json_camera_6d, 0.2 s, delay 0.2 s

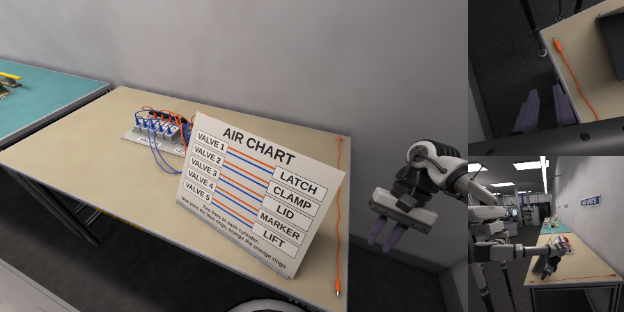R 347 207 501, -28 91 30, -83 -39 41, 21. Base. Camera 592, 0 -73 -69
{"arm": {"position": [0.347, 0.207, 0.501], "rotation": [-0.489, 0.131, -0.862, -0.827, -0.385, 0.410], "gripper": 0.021}, "base": [0.000, 0.000, 0.000]}

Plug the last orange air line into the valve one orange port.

{"arm": {"position": [0.277, 0.259, 0.519], "rotation": [-0.263, -0.117, -0.958, -0.921, -0.265, 0.285], "gripper": 0.021}, "base": [0.000, 0.000, 0.000]}
